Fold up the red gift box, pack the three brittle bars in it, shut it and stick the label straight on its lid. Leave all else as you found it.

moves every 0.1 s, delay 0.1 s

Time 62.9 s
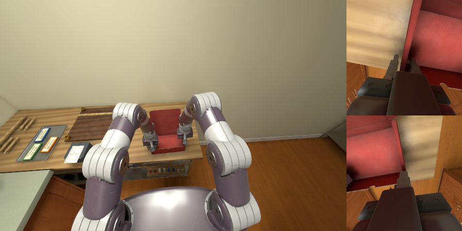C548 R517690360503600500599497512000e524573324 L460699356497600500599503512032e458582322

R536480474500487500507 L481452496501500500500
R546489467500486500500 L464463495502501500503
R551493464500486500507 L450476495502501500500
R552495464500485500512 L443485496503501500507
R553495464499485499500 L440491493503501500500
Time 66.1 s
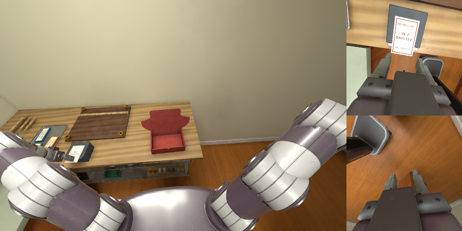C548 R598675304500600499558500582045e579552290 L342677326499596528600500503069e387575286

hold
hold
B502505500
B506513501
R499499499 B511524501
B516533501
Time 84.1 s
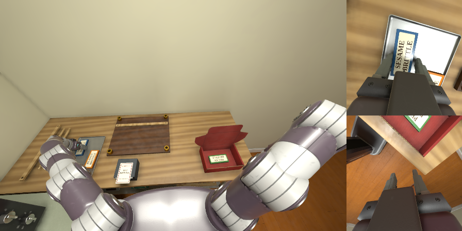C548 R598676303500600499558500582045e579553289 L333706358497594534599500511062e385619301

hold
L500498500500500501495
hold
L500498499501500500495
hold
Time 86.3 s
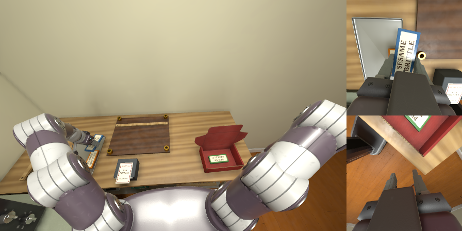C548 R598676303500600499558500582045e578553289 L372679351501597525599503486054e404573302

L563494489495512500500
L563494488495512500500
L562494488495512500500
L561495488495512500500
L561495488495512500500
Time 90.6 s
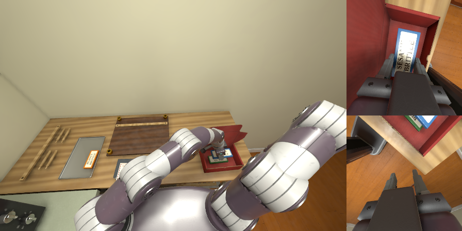C548 R597676303500600499558501582045e577553289 L570687338534594503510500401054e506593301

L498536499
L499533499500500499500
L499525499
L499515499500500499514
L499505499
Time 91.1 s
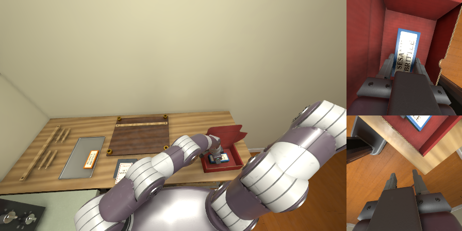C548 R597676303500600499558501582045e577553289 L569703338534594503509500400054e507605302

hold
hold
hold
hold
hold
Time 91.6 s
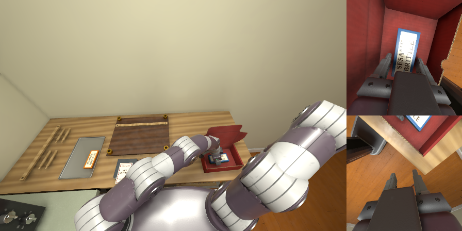C548 R597676303500600499558501582045e577553289 L570704338534594503509500400068e507607302

hold
L499497499
L499494499
L499484499
L498473499
L492460498500499501500
L483454496500497502500
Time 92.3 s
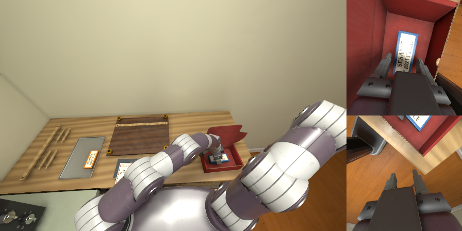C548 R597676303500600499558501582045e577553289 L569698338534594503510500400068e506601302

L466462493499494504500
L449477489498490507500
L440489488497489508500
L439493488497489508500
L439495488497488509500
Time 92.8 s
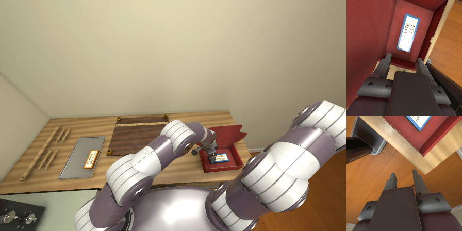C548 R597676303500600499558501582045e577553289 L551683335527596506522499402068e498579299

L438495488498488509500
L438496488498489508500
L438496489497489507500
L438497493497488506500
L437498497498487505500
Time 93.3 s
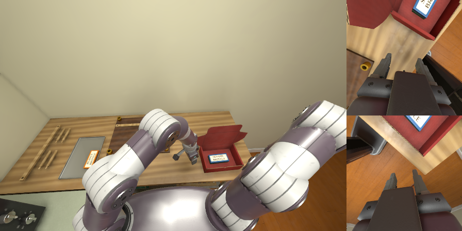C548 R597676303500600499558501582045e577553289 L520681330513599506542500409068e486566298

L437499500498488504500
L438500502498488503500
L438500503498488503500
L437500503498487503500
L437500502498487503500
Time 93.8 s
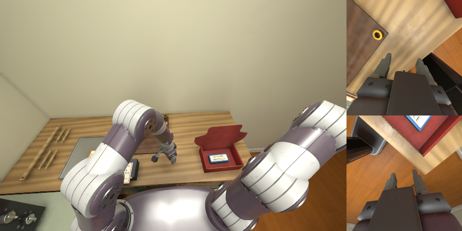C548 R598676303500600499558501582045e578553289 L489680331507600504560499420068e471560301

L438500502498488503500
L438500503498488503500
L437500503498488503500
L437500503499487503500
L438500503499488503500
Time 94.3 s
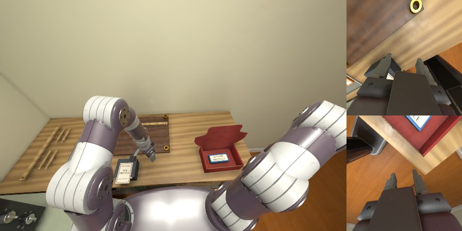C548 R598676303500600499558501582045e578553289 L457680333503600502577499436068e452559305

L438500503499488502500
L437500504499488502500
L437500505499488502500
L438500506500488501500
L438500506500488501500
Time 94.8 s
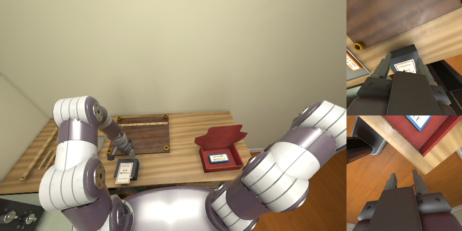C548 R598676303500600499558501582045e578553289 L426680335501600500589499453068e433561306

L437499506500488501500
L437500505500488501500
L438501505500487501497
L438505505500487502497
L439510504500488502500
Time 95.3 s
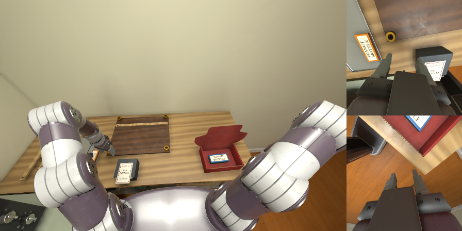C548 R598676303500600499558501582045e578553289 L395681339502600500596498474065e415566305

L443517503500489501500
L448521503500489501500
L455521502500490501500
L463518501500492501500
L474513500501494502500
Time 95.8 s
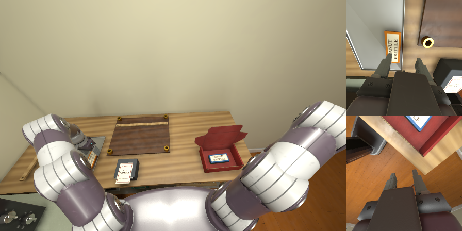C548 R598676303500600499558501582045e578553289 L368689341501600500600499493065e400581306

L482509500501496502500
L491504499
L497501499
hold
hold
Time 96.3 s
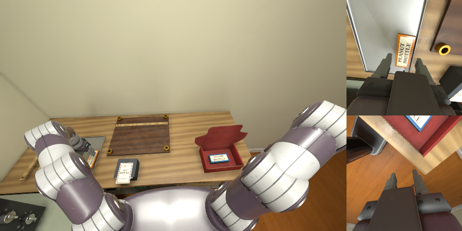C548 R598676303500600499558500582045e578553289 L359693341500600500600500499065e395588306

hold
hold
L501499500
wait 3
L500513498500499500500
L500527497500498500500
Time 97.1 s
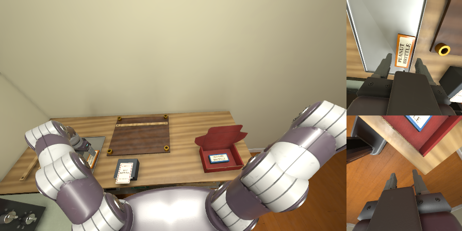C548 R598676303500600499558501582045e578553289 L359693342500600500600500500065e395588306

L500533497
L500528498500499500495
L501517498
L502506499500500500495
hold
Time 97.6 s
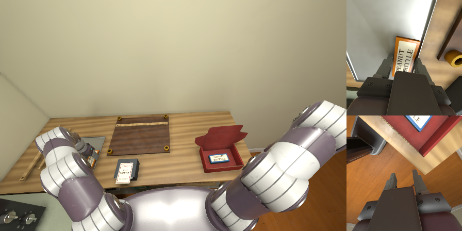C548 R598676303500600499558500582045e579553289 L359707341500600500600500502055e393599307

L502500499500500500494
hold
hold
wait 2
L500486499
L501471499
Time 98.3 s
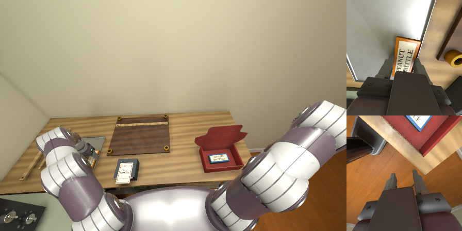C548 R598676303500600499558501582045e578553289 L360707341500600500600500502054e393599308

L502454499
L507446498500501500500
L524452498500505500500
L544466497500509500500
L557481497500511499500
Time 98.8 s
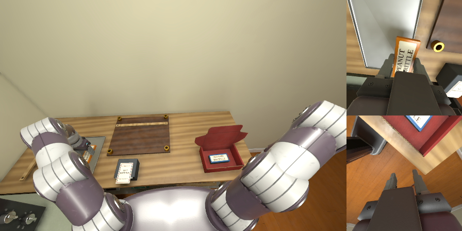C548 R598676303500600499558500582045e579553289 L364687341499600500600501499054e399580305

L562491497499512499500
L564496496499513499500
L564497495500513499500
L564497495500513499500
L564497495500513499500
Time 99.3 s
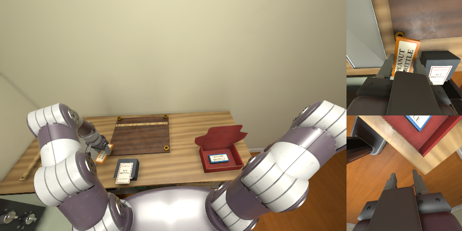C548 R598676303500600499558501582045e578553289 L394682339499600500598501478054e416567305

L564497496500513499500
L563497497500513499500
L563498496500514498500
L563498495500516498500
L563498492500520499500
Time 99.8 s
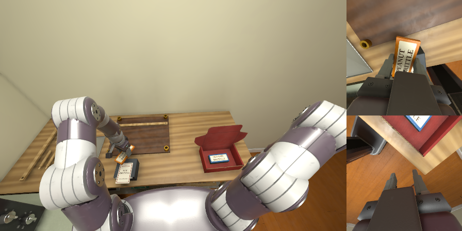C548 R598676303500600499558501582045e578553289 L427681338499600500590501456054e435561306

L563498490500526499500
L563498488500531499500
L562499487500533499500
L560499487500534499500
L558499487499533498500
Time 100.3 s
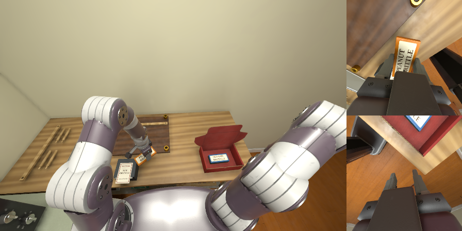C548 R598676303500600499558501582045e578553289 L459680333499600500560501420054e455559304

L552499488499530498500
L543500490500525499500
L532500492500519499500
L523499495500513499500
L513499497500508499500
